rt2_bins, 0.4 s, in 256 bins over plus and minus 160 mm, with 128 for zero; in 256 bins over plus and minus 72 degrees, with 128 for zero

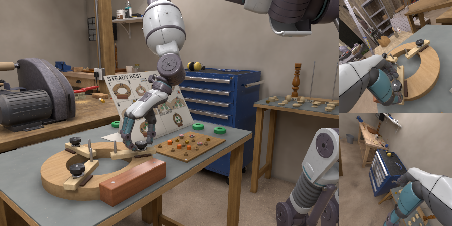R 599 53 573, 0 0 -100, 100 0 0, 119, tips 21 -14 152, 30 130 154, 6 130 155. L -84 715 80, 1 1 -100, 66 -75 0, 50, tips 21 -23 153, 33 -93 154, 9 -93 154. Base. Camera -887 663 373, 97 -5 -24, -5 -100 0

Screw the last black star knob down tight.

0 128 128 128 128 128 128 0 128 128 128 128 128 128 128 128 128 128 128 128 128 128 205 147 128 128 128 128 128 128 128 128 128 128 128 128
